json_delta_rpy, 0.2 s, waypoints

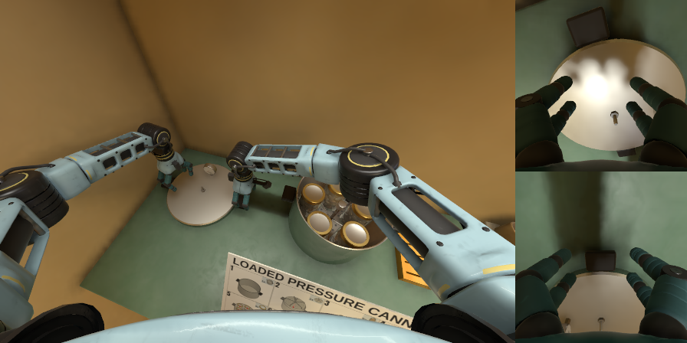R 475 46 69, 0 0 -100, -96 27 0, 70, tips 18 -44 131, 19 43 131, -19 43 131, -19 -43 131. L 547 308 79, -1 -1 -100, 84 -55 -1, 69, tips 18 43 131, 19 -43 131, -19 -42 131, -19 43 131. Base. Head 0 53. Camera 130 2 684, 60 0 -80, 0 -100 0

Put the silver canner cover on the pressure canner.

{"right": {"position": {"x": -0.6, "y": 0.2, "z": -0.5}, "rotation": {"roll": 0.1, "pitch": -0.2, "yaw": 0.0}, "grip": 0.64, "thumb": {"thumb_x": 0.0, "thumb_y": -0.2, "thumb_z": 0.0}, "index": {"index_x": 0.0, "index_y": 0.3, "index_z": 0.0}, "middle": {"middle_x": 0.0, "middle_y": 0.2, "middle_z": 0.0}, "ring": {"ring_x": 0.0, "ring_y": -0.1, "ring_z": 0.0}}, "left": {"position": {"x": 7.4, "y": 2.0, "z": -10.5}, "rotation": {"roll": 0.4, "pitch": -1.0, "yaw": 1.1}, "thumb": {"thumb_x": 0.0, "thumb_y": 0.2, "thumb_z": 0.0}, "index": {"index_x": 0.0, "index_y": -0.1, "index_z": 0.0}, "middle": {"middle_x": 0.0, "middle_y": 0.1, "middle_z": 0.0}, "ring": {"ring_x": 0.0, "ring_y": 0.7, "ring_z": 0.0}}, "base": {"forward": -0.1, "left": 0.0, "turn_left": 0.0}, "head": {"pan": -0.1, "tilt": 0.0}}
